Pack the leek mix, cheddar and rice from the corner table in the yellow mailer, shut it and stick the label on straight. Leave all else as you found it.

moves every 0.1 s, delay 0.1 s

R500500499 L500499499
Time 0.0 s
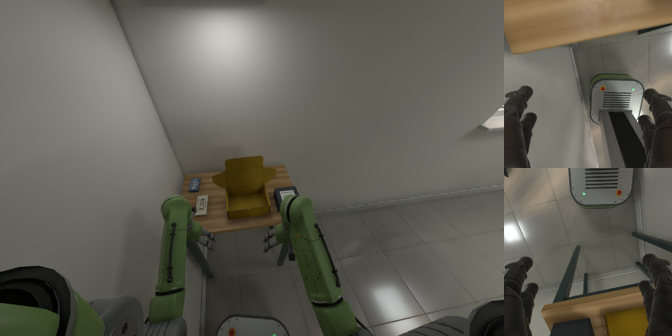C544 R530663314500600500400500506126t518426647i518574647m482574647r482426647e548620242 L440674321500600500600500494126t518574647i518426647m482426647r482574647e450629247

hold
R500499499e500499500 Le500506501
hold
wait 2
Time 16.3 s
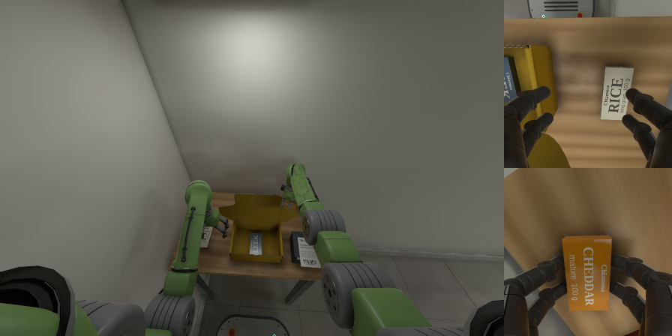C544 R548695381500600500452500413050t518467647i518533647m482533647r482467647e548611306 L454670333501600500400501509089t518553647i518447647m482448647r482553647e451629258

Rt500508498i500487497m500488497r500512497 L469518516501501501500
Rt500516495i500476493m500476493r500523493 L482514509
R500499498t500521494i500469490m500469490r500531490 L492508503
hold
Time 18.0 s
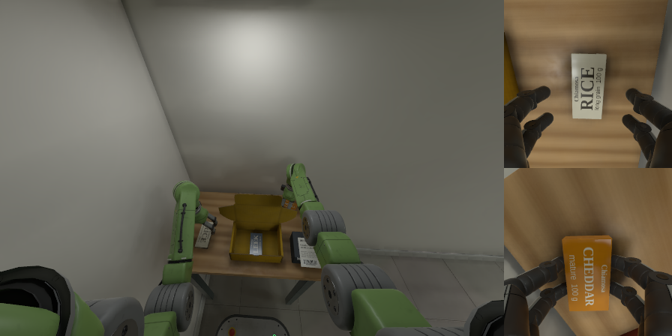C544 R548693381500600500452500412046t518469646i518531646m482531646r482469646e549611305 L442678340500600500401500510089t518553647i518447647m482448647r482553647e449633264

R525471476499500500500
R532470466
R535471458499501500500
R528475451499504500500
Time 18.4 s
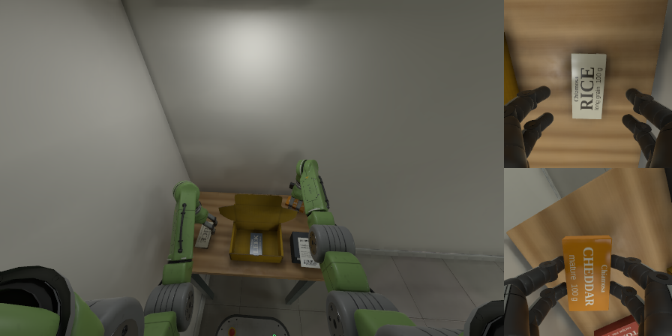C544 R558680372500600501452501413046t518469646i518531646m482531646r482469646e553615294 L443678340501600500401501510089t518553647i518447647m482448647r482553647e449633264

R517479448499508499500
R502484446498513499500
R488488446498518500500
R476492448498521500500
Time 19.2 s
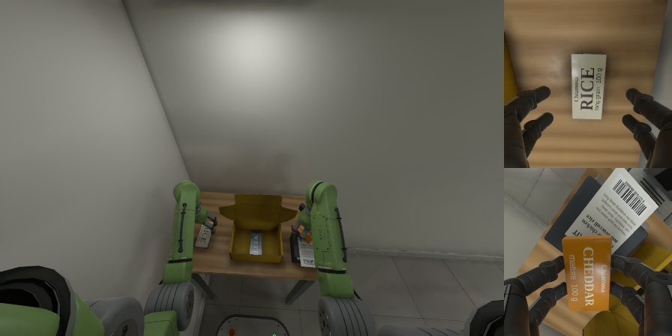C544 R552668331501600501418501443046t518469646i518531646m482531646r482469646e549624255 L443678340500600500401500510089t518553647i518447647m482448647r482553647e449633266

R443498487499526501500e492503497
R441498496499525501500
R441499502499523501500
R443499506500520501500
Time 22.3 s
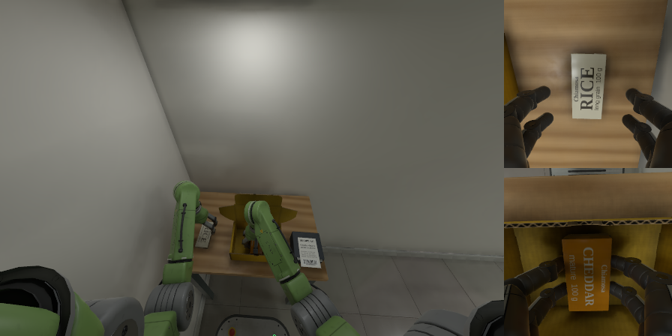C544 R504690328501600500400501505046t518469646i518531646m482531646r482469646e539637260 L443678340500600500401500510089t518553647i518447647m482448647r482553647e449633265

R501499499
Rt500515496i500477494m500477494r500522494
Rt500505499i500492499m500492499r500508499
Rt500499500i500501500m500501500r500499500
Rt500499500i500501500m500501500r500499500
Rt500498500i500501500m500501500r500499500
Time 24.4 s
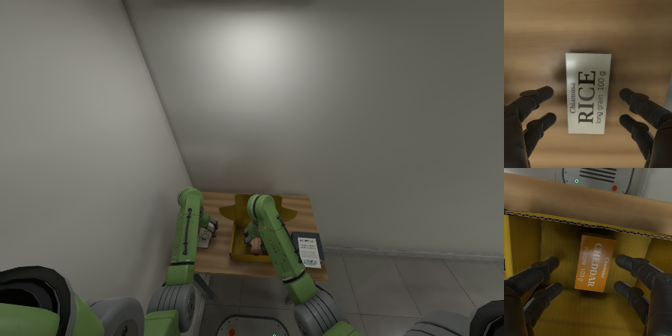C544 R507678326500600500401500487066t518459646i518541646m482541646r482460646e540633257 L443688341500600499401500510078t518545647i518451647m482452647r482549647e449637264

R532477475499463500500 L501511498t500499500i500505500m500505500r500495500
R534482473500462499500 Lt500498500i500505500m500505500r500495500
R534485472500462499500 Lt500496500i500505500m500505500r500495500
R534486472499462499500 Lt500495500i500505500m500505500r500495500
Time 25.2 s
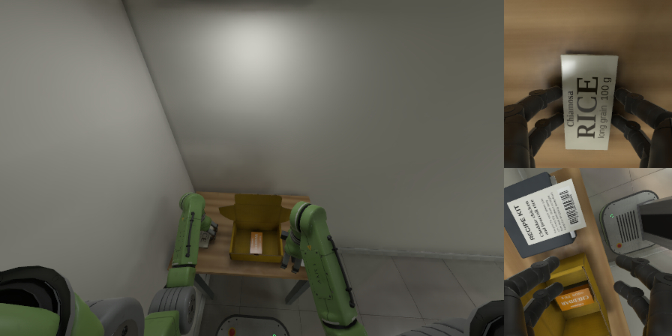C544 R537659305499600501471501404066t518459646i518541646m482541646r482460646e550619232 L443695341500600500401500510060t518539647i518462647m482463647r482537647e449638264

R536485483499486499500e494493487 Lt500495500i500505500m500500499r500499500
R527489487e495498493 Li500506499m500506499r500494499
R515494493 Lt500489498i500518496m500518496r500482496
Lt500481495i500529492m500530492r500471492
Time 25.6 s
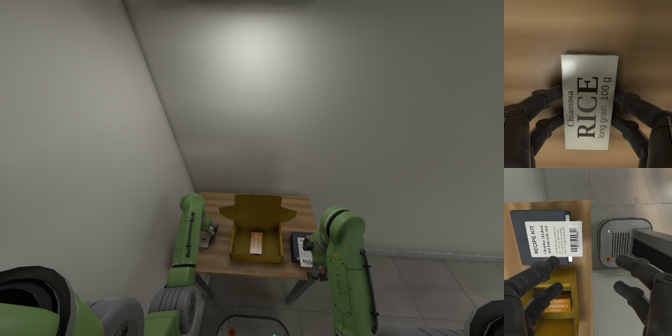C544 R552653298499600501494501400066t518459646i518541646m482541646r482460646e548618225 L443696341500600500401500510055t518535647i518465647m482464647r482536647e449638264

Lt500478494i500531490m500532490r500468490
hold
hold
L500499499
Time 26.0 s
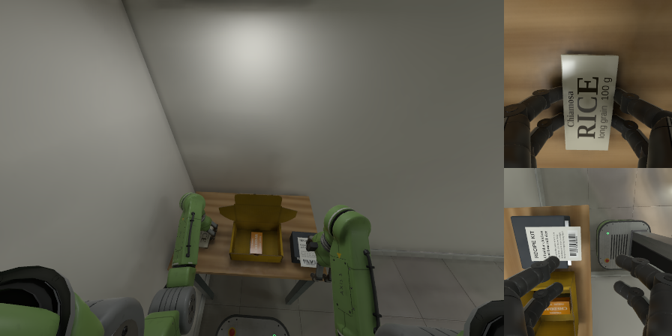C544 R553653297499600500494500400066t518459646i518541646m482541646r482460646e548617225 L443696341500600500401500510052t518534647i518466646m482466646r482534646e449638264

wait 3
L502488498
L505476495
L513467487
L522463480500499500500
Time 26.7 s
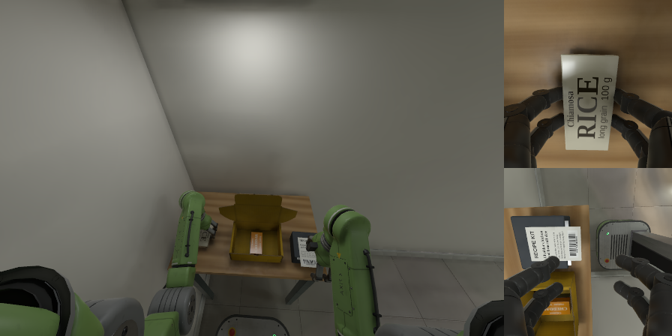C544 R553653297499600500494500400066t518459646i518541646m482541646r482460646e548617225 L444691340499600500401499510052t518534647i518466646m482466646r482534646e449637263

L531463474
L538467472500499500500
L544473473499498499500
L548480476
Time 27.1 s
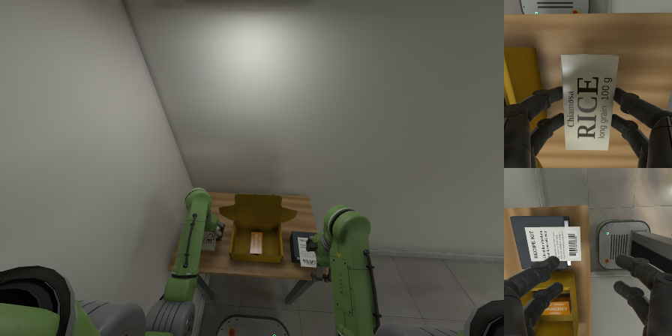C544 R553653297499600500494500400066t518459646i518541646m482541646r482460646e548617225 L456675330499600502400499509052t518534647i518466646m482466646r482534646e451633255

L551486482499499499500
L553490489499499499500e507493505
L555494499499499499500
L556496508499499499500
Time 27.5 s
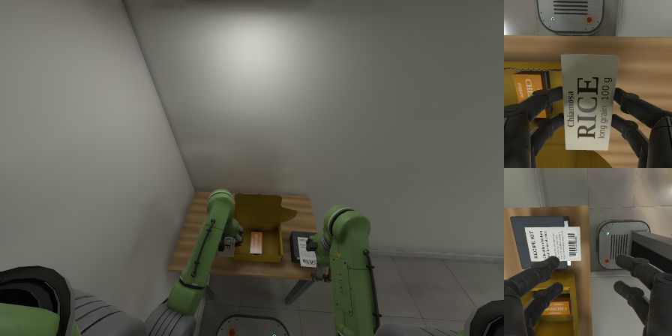C544 R553652297499600500494500400066t518459646i518541646m482541646r482460646e548617226 L478669323499600501400499506052t518534647i518466646m482466646r482534646e453628253

L551498513
L544500514
L530503510
L516504505
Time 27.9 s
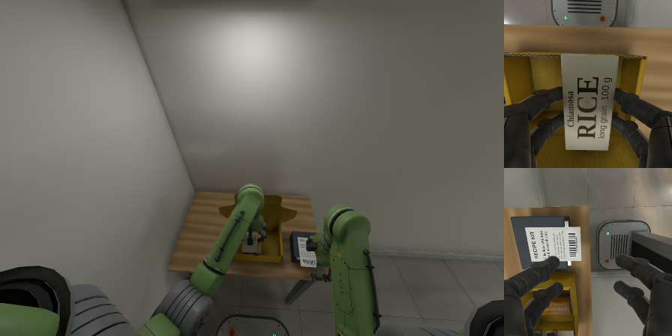C544 R553652297500600500494500400066t518459646i518541646m482541646r482460646e548617225 L499668328499600500400499506052t518534647i518466646m482466646r482534646e461625264

L506503501
L501500500
hold
hold
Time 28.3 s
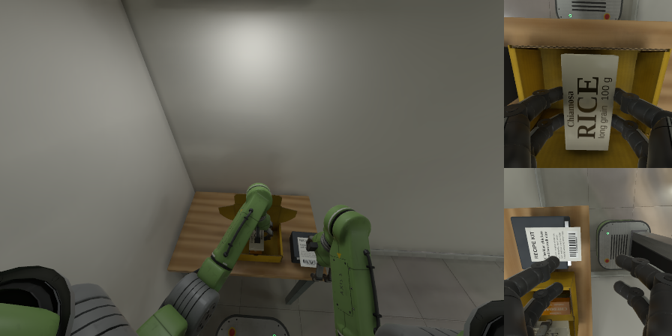C544 R553652297499600500494500400066t518459646i518541646m482541646r482460646e548617225 L504669329500600500400500506052t518534647i518466646m482466646r482534646e464625266

hold
hold
L499512499500499500500
L499524500
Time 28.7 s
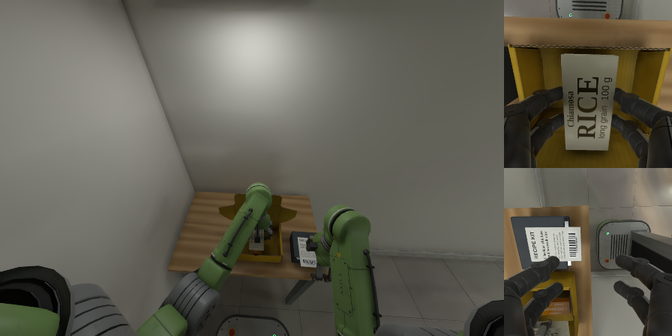C544 R553652297499600500494500400066t518459646i518541646m482541646r482460646e548617225 L504670330500600500400500505052t518534647i518466646m482466646r482534646e464625266

L499528500
L499526500
L499521499
L499515499
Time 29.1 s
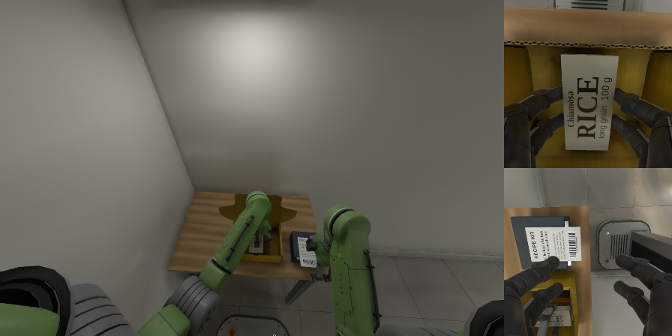C544 R553652297499600500494500400066t518459646i518541646m482541646r482460646e548617225 L504682330499600500400499505052t518534647i518466646m482466646r482534646e463630266

L500507499
hold
hold
hold
L499500499t500489498i500516497m500516497r500484497
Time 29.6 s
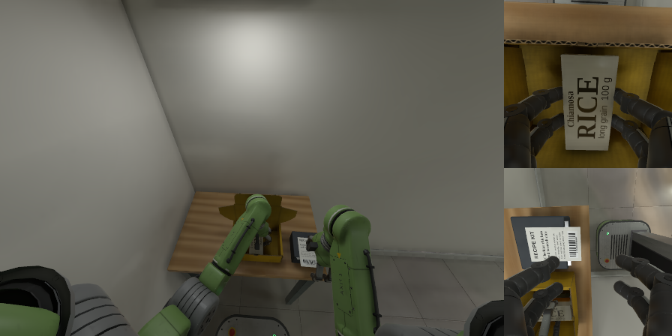C544 R553652297499600500494500400066t518459646i518541646m482541646r482460646e548617225 L504685330500600500400500505052t518534647i518466646m482466646r482534646e463631265

Lt500499500i500501500m500501500r500499500
Lt500501500i500499500m500499500r500501500
Lt500502500i500499500m500499500r500501500
Lt500502500i500499500m500499500r500502500
Lt500502500i500498500m500498500r500502500
Lt500507500i500491500m500492500r500508500
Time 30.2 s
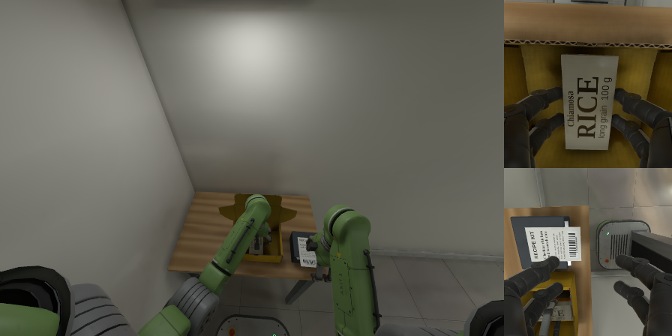C544 R553652297499600500494500400066t518459646i518541646m482541646r482460646e548617225 L504685330500600500400500505057t518537647i518464647m482464647r482537647e463631265

Li500493500r500507500
Lr500505500
Lm500498500
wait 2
L499490498
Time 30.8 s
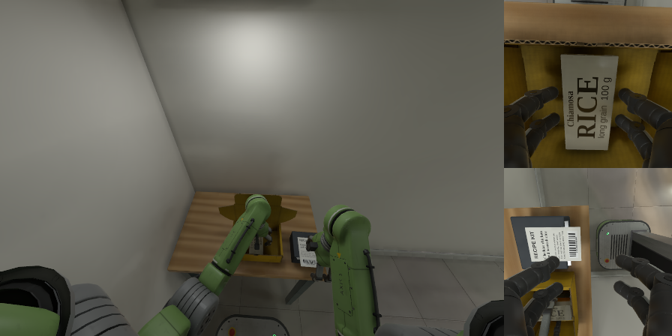C544 R553652297499600500494500400066t518459646i518541646m482541646r482460646e548617225 L504685330500600500400500505071t518544647i518457647m482456647r482543647e463631265

L497481497e499498499
L490477494
L483476490
R499499498 L478472488
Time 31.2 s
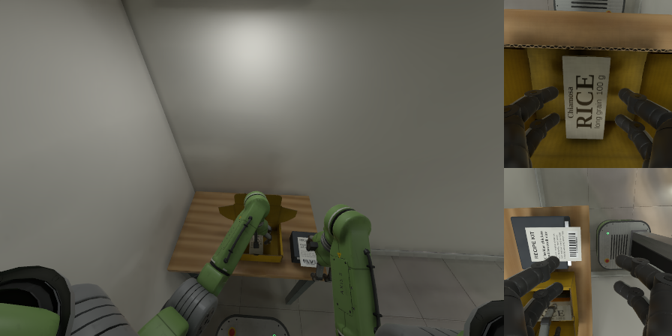C544 R553652297499600500494500400066t518459646i518541646m482541646r482460646e548616225 L502679329500600500400500505071t518544647i518457647m482456647r482544647e462630264

L475470487
L479474489
L487481493
L494490496
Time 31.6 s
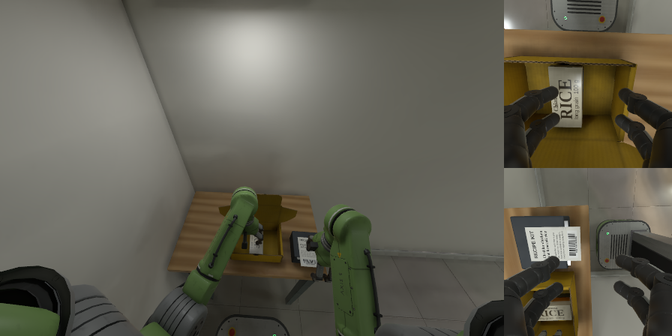C544 R553652297499600500494500400066t518459646i518541646m482541646r482460646e548616225 L493668324500600501400500505071t518544647i518457647m482456647r482544647e457625258

hold
hold
L500499500
hold
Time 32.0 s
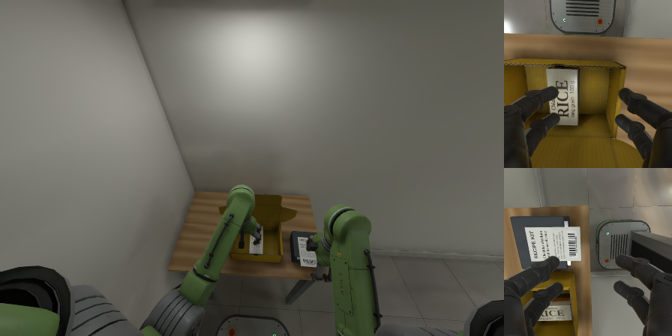C544 R553652297499600500494500400066t518459646i518541646m482541646r482460646e548616225 L491664323500600500400500505071t518544647i518457647m482456647r482544647e457624258

B496499500
B485495501
B471489501
B459485502
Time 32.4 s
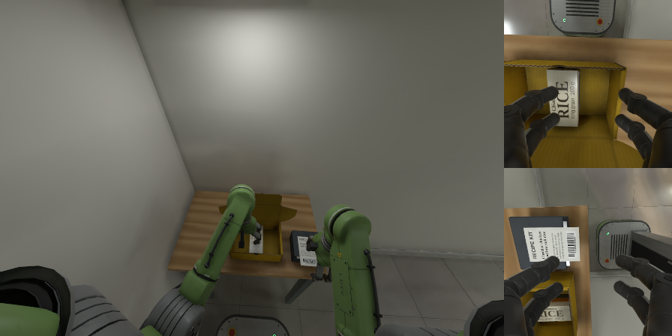C544 R553652296500600500494499400066t518459646i518541646m482541646r482460646e548616223 L491665322500600500400500505071t518544647i518457647m482456647r482544647e458623255

B452483502
B452483502
B459486502
B471490501
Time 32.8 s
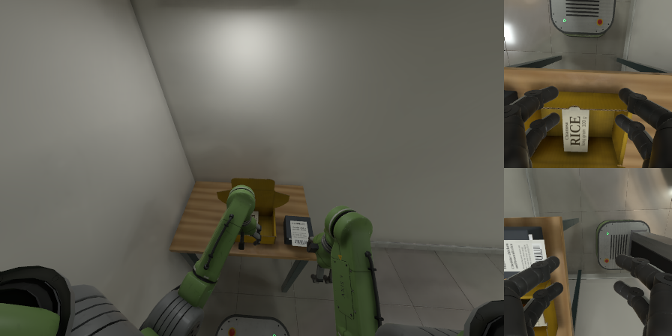C543 R553652297499600500494500400066t518459646i518541646m482541646r482460646e547616226 L491664323500600501400500505071t518544647i518457647m482456647r482544647e456624258

B486495501
hold
hold
hold
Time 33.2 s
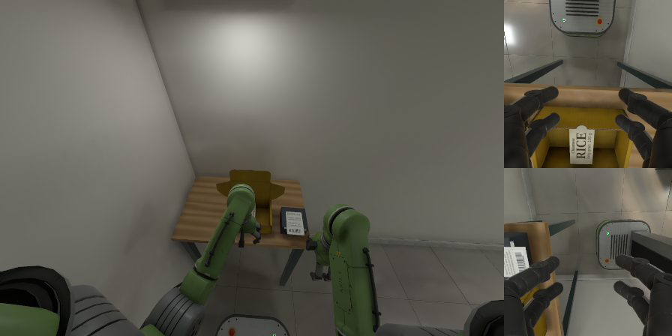C543 R552652299499600500494500400066t518459646i518541646m482541646r482460646e547617228 L491664325500600501400500505071t518544647i518457647m482456647r482544647e456624261

hold
hold
hold
hold
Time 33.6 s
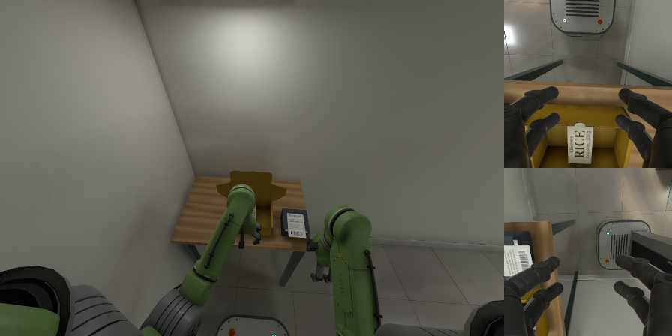C544 R553652297499600500494500400066t518459646i518541646m482541646r482460646e548616224 L491664323500600500400500505071t518544647i518457647m482456647r482544647e457624256

hold
hold
hold
R500503499e500504500 L500503499e500504500
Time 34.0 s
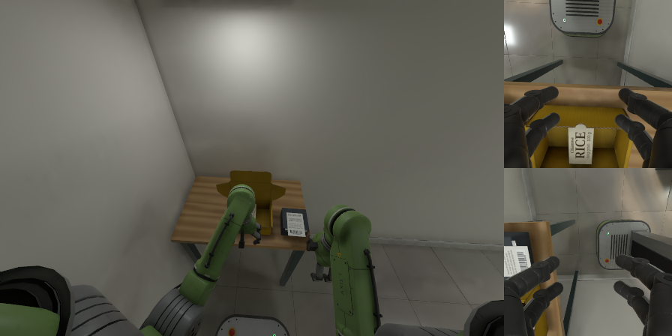C544 R553652297499600500494500400066t518459646i518541646m482541646r482460646e548616225 L491664323500600500400500505071t518544647i518457647m482456647r482544647e457624258

R500511498e500512500 L500511498e500512500
R500519498e500519500 L500519498e500519500
R500523499e500523500 L500523499e500523500
R499524500e500524500 L500523500e500523500
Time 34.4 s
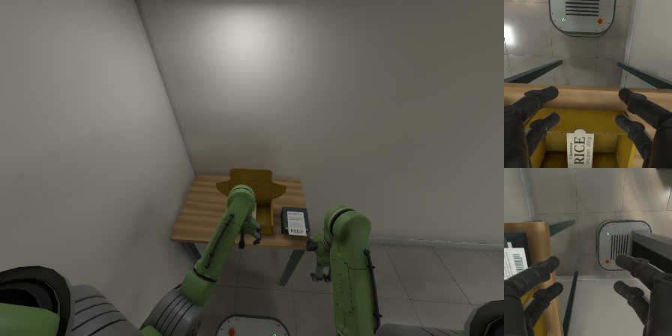C544 R553652297499600500494500400066t518459646i518541646m482541646r482460646e548617226 L491665323500600500400500505071t518544647i518457647m482456647r482544647e457624258

R499520500e500521500 L500520500e500521500
R500513499e500514500 L499513499e500515500
L499505499
hold
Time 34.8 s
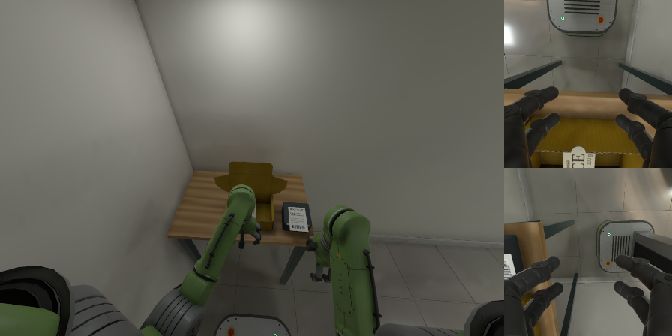C544 R553652297499600500494500400066t518459646i518541646m482541646r482460646e548617225 L491664323500600500400500505071t518544647i518457647m482456647r482544647e457624258

hold
L500500499
hold
R500503503t500504500i500496500m500496500r500504500 L500496502500499499500t500496500i500504500m500504500r500496500
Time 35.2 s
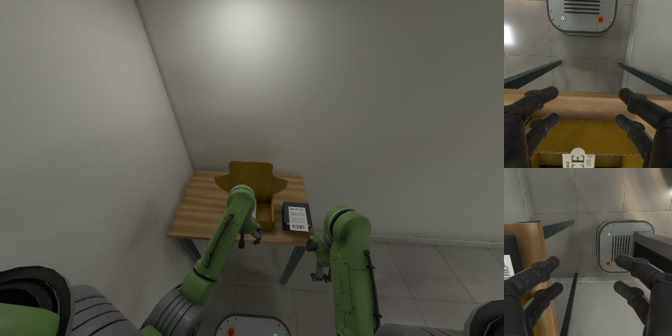C544 R553652297499600500494500400066t518459646i518541646m482541646r482460646e548617225 L491665323500600500400500505071t518544647i518457647m482456647r482544647e457624258

R502513511501500500500t500510500i500490500m500490500r500510500 L500485509500498497500t500490500i500509500m500509500r500491500
R503522518503500499500t500512500i500488500m500488500r500512500 L500473517499494495500t500488500i500512500m500512500r500488500
R503524523505500499500t500501500i500498500m500498500r500502500 L501463523498487492500t500488500i500512500m500512500r500488500
R502519526506500498500t500507499i500489498m500489498r500511498 L501457527497480490500t500497499i500505499m500505499r500495499
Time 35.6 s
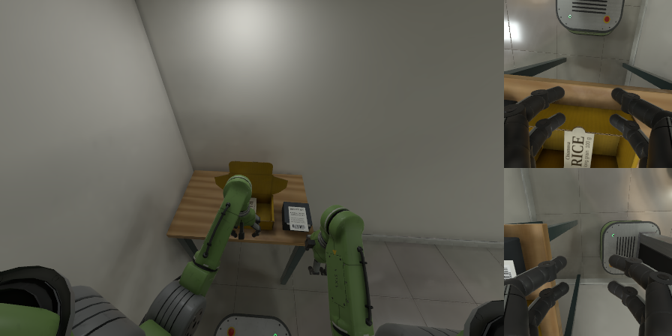C544 R554659303500600502494502400046t518469646i518531647m482531647r482469646e548622229 L492656329506600499400506497051t518533647i518466647m482466647r482534647e458620262

R499507531508500498500t500503500i500497500m500497500r500503500e502515516 L500456528496476488500t500499500i500501500m500501500r500499500e501474527
R494494536511500498500t500505499i500493499m500493499r500507499e502508519 L500457527495474487500t500497500i500503500m500504500r500496500e499479528
R490484542513500497500t500499501i500501501m500501501r500499501 L500458527493473486500t500491499i500512498m500512498r500488498e497479528
R487476547514500497500t500503500i500496500m500496500r500504500 L499459526491472486500t500499500i500501500m500501500r500499500e496477527
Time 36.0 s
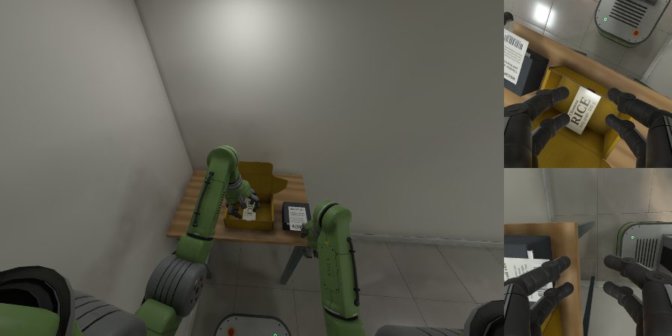C544 R553661318503599515494515401037t518473646i518526646m482526646r482474646e549629237 L493637341524597498411522461042t518529647i518471647m482471646r482529647e458608273

R486472550512499500500t500510498i500486497m500486497r500513497 L498460526489472487500t500500501i500500501m500500501r500500501e494477528
R487470550508498505500t500501500i500501500m500501500r500499500 L498460527488472487500t500502501i500497501m500497501r500503501
R488471548503497511500r500495501 L496461528487473488500
R489471546498495516500m500508502 L495461529486474488500
